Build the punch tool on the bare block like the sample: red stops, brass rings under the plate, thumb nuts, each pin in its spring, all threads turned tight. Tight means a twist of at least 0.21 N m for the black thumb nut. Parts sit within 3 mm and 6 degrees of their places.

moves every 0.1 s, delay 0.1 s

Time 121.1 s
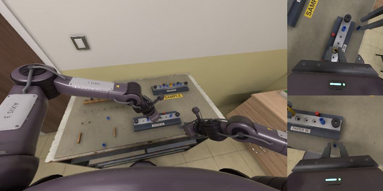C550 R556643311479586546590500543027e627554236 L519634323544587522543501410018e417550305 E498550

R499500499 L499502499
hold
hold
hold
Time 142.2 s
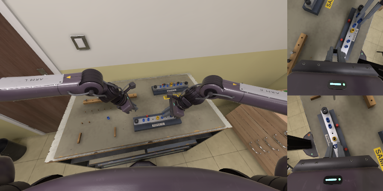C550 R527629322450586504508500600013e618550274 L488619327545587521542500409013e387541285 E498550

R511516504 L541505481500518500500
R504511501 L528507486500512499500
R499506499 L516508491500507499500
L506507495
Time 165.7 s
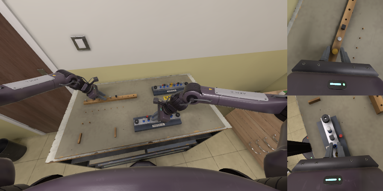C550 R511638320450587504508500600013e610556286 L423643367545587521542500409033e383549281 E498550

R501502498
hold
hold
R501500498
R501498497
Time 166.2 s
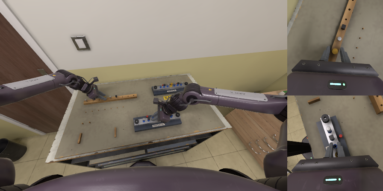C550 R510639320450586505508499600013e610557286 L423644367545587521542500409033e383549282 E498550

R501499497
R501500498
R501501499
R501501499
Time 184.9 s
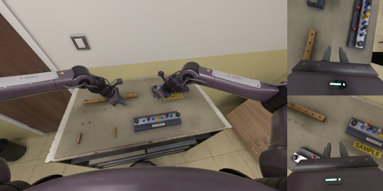C550 R514624356468586539577500564027e604554292 L465625342548586515530500405026e383540280 E498550

R434502509502494502500 L440503514500497501500
R435503508502494502500 L441504514500497500500
R435503509502494502500 L441505514500497500500
R435504509502494502500 L442505514500497501500
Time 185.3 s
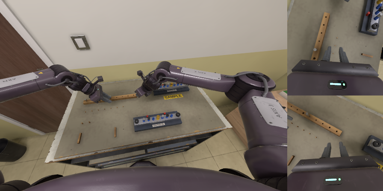C550 R484626360462585537570500571027e583556306 L438627348547586517534500406026e376542270 E498550

R435505509502494502500 L442506514500497501500
R436506509502494502500 L442506514500497500500
R437508509502494502500 L443507514500497500500
R441509508502494502500 L447508513500497501500
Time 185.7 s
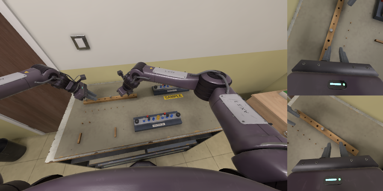C550 R455629365456583535563500577027e557559311 L411630355547586519539500408026e375544268 E498550

R449510507502495502500 L454509511500497501500
R462510505502497502500 L465509508
R476510503501498501500 L477508505500499501500
R488509502 L487507502500499501500
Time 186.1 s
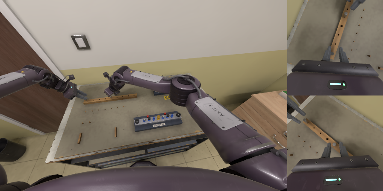C550 R434634368453581534558500581027e534562308 L393635360546586520542500409026e379545273 E498550

R496506500501499501500 L495505500
R500503499 L500502499
R502501499500500500500 L501500499
L501499499
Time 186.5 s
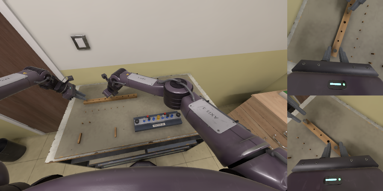C550 R431637369452581534557500582027e527563306 L390637360545587521542500409026e379547275 E498550

hold
hold
hold
hold
R504499498 L502498498
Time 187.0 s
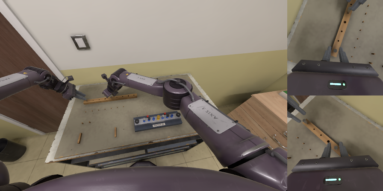C550 R431637369452581534557500582027e527564305 L390637361545587521542500409026e380547275 E498550

R506499498 L503498498
hold
hold
hold
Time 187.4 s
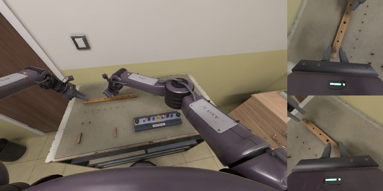C550 R432637369452581534557500582027e528564306 L390637361545587521542500409026e379547275 E498550

R500504498 L501504498
R500509498 L502509498
R500510498 L502511498
R502509498 L501509499
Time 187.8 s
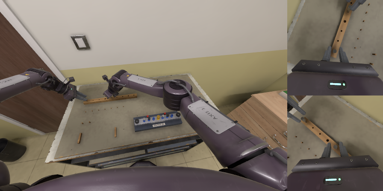C550 R431640369452581534557500582027e527565305 L390640360545587521542500409026e380548275 E498550

R502506498 L501505498
R502502498 L502502498
R502500498
hold
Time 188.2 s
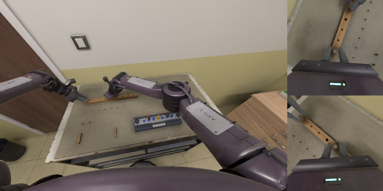C550 R431642368452581533557500582027e526566305 L390642360545587521542500409026e380549276 E498550

hold
hold
R501499498500500500473 L501499498501500500474
hold
hold
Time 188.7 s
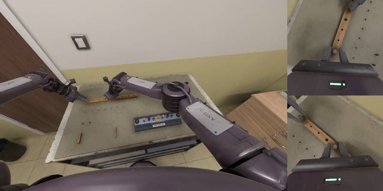C550 R431642369452581534557500582027e526566304 L390643360545587521542500409026e380549275 E498550

hold
hold
hold
R502492498 L501492499
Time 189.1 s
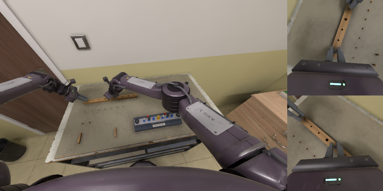C550 R431642369452581533557500582012e526566304 L390643360545587521542500409013e380549275 E498550

R502480498 L501481499
R508469496500499500500 L508470497
R519464491500497500500 L519463493
R534466485500493501500 L533466487500502500500
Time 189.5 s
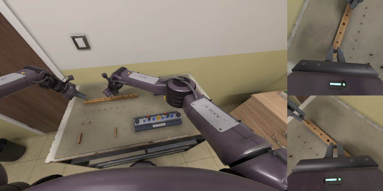C550 R434633367452581533556500583012e530562306 L393633360545587522542501409013e379546273 E498550

R548475480500490501500 L549475482499503500500
R556483477499489500500 L558484480499504500500
R559489476499488500500 L560488480500504500500
R558492475500487500500 L558491480500503500500
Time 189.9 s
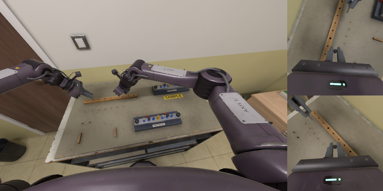C550 R454623359447581526544500590012e556557311 L413624353546587519538500408013e374542266 E498550

R558493474499487500500 L558492480500504499500
R559494475499487500500 L559493479500504499500
R559496475499487499500 L560494479500504500500e507495513
R560497474499488499500 L560495480500504500500e511492518
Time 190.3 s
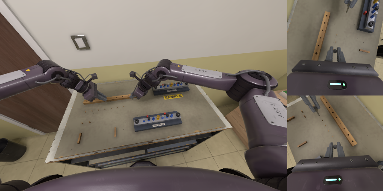C550 R480620349443581515526500597012e583555306 L439621344547587517533500406013e374543265 E498550

R560497475500488500500e546494471 L560496480500503500500
R560498475500487500500e542493468 L560496479500503500500
R560499475499487500500e538494467 L559497479500504499500
R559501475499487500500e532494466 L559498479500504499500
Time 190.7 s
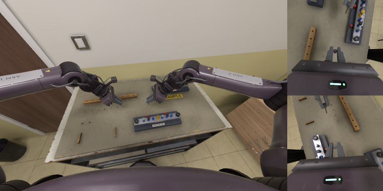C550 R505618339442581505508499600012e604552292 L466619336547587514528500404013e379539274 E498550

R559502475499487500500e528496466 L559498480500503500500
R556503476499488500500 L559500480500504500500
R549505479499490500500 L558502480500504500500
R537506484500492500500 L554502481500503499500
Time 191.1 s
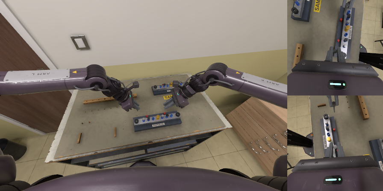C550 R530619329442581494490500599012e617550276 L492619327548587511522500402013e391538288 E498550

R524509489500494500500 L547503483501503499500
R512509493 L535505487
R504507497500499499500 L522507491500501500500
R499504499 L511508494
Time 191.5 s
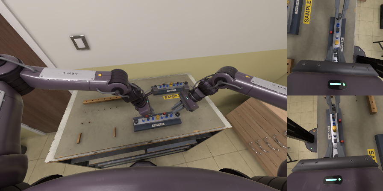C550 R539623325442581490483500598012e620551269 L511621321549587509519500402013e405539299 E498550

L503506498
L499503499
hold
hold
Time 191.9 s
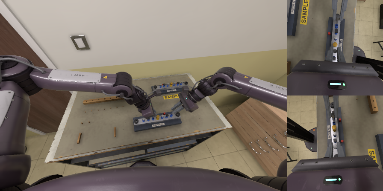C550 R540624325442581490482500598012e620551270 L513624320549587509518500402013e409541301 E498550

L499500499
hold
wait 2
R497499499 L497499499
R496500499 L496500499
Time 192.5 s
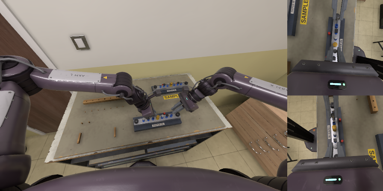C550 R540624325442581490482500598012e620551270 L513624320549587509518500402013e409541301 E498550

hold
hold
hold
R499502499 L500502498
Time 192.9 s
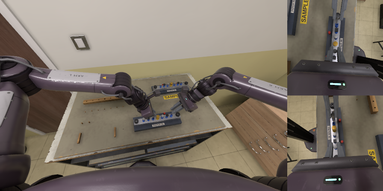C550 R539624325442581490482500598012e620551270 L513624320549587509518500402013e408541300 E498550

R499505498 L500505498
R499508498 L500508499
R499510499 L499509499
R499510499 L499510499
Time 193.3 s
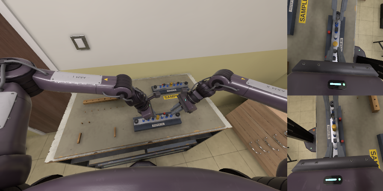C550 R539627325442581490482500598012e620552270 L513627320549587509518500402013e409543301 E498550

R499510499 L499511499
R500509499 L499510499
R499507499 L499507499
hold
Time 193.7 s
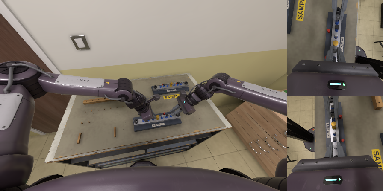C550 R539632325442581490482500598012e619553271 L513632320549587509518500402013e410545301 E498550

R499501499
hold
hold
R499501499 L499502499
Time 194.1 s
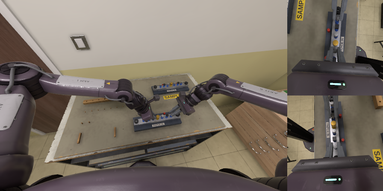C550 R539633325442581490482500598012e619553271 L513632320549587509518500402013e410546302 E498550

R499504499 L499505499
R499504499 L499504499
L499502499
R499500499
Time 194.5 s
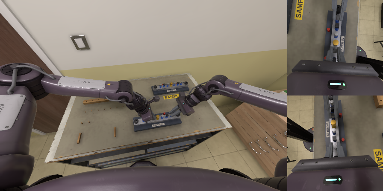C550 R539634325442581489482500598012e619554272 L513634320549587509518500402013e410547302 E498550

hold
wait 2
R499499499500500500514 L499499499500501500514
hold
hold
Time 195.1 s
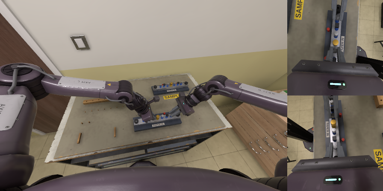C550 R539634325442581489482500598012e619554272 L513634320549587509518500402013e410547302 E498550

hold
hold
hold
R499493499 L499494499
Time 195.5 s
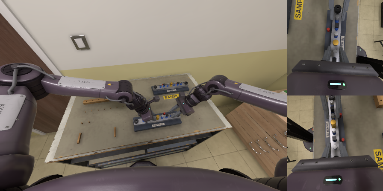C550 R539634325442581489482500598026e619554272 L513634320549587508517500402027e410547302 E498550

R500483499 L499483499e499489499
R504473500 L492472498e490482494
R512464503500500499500e502488495 L480466497e480481488
R523462507501500497500 L467465496e469483480
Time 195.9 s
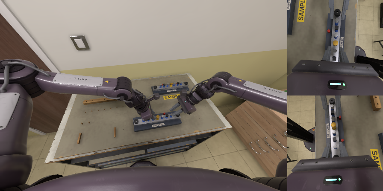C550 R540628325442581490482500598026e620552270 L512628320549587509517500402027e408543300 E498550

R534465511501500496500 L456469496e460486472
R538473513500500495500 L449476496e458491466
R538482513500500495500 L446481497500500500500e458496461
R532490511500500496500e497487505 L449486496e463501461
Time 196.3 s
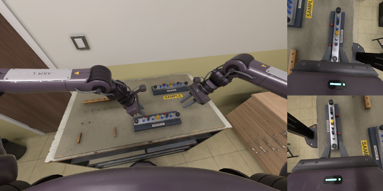C550 R554613330447584491483500599026e621547268 L494614319549587509518500402027e391536288 E498550

R523497508501500497500e497487504 L454492496e470504464
R514500504e497491504 L463497496e478504471
R507502501e497495504 L473501497
R502502500e497495504 L483502499
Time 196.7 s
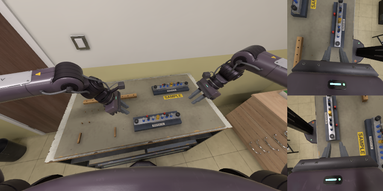C550 R565611334450586491483500599026e621542268 L474610317549587509518500402027e377537271 E498550

Re498497503 L491503499
R500500499 L497502499
hold
L500500499
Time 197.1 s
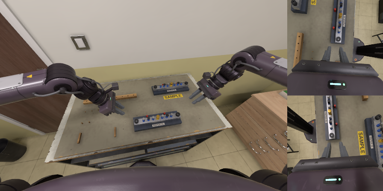C550 R566611335450586491483500599026e620541268 L469611317549587509517500402027e375539268 E498550

hold
hold
hold
hold
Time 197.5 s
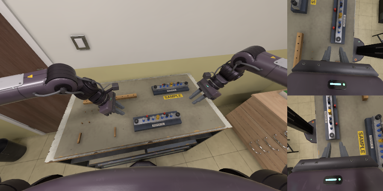C550 R566611334450586491483500599026e620541268 L469611317549587509518500402027e375539268 E498550

hold
hold
hold
hold
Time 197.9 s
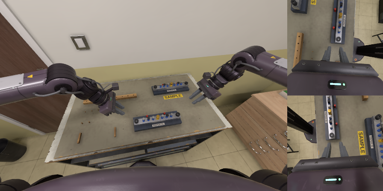C550 R566611334450586491483500599026e620541268 L469611317549587509518500402027e375539268 E498550

done
